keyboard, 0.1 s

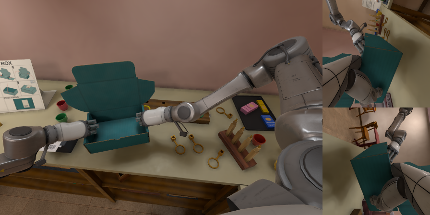R -75 538 435, -37 71 60, -92 -19 -35, 4, tips 17 42 133, 25 62 135, 6 63 136, -11 64 131. L -313 535 379, 2 72 69, -98 15 -13, 4, tips 17 -42 132, 24 -62 134, 6 -63 134, -11 -64 131. Base. Head -22 46. Camera 674, 0 72 69, 100 0 0

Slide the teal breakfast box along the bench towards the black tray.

R> d1 f17 w2 x4 L> d1 f17 w2 x4
